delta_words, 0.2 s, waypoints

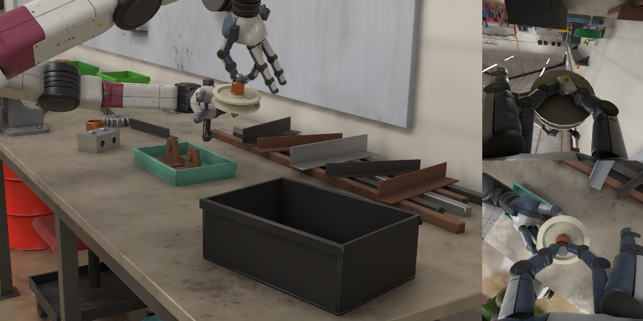R 0 200 1536, -7 93 36, 89 22 -40, 11, tips 0 -15 144, 23 91 138, 0 14 146, -23 93 137. L -17 275 1557, 50 -6 -86, 87 1 50, 12, tips 0 19 144, 23 -89 140, 0 -11 146, -23 -82 144. Camera 470, 0 25 97, 100 -1 0

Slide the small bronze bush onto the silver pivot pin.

R left 1 up 1 tipaway 0 close 11t500523488i500493504m500462477r500496502 L up 1 near 1 tipaway 0 open 4t500503500i500499500m500498500r500500500
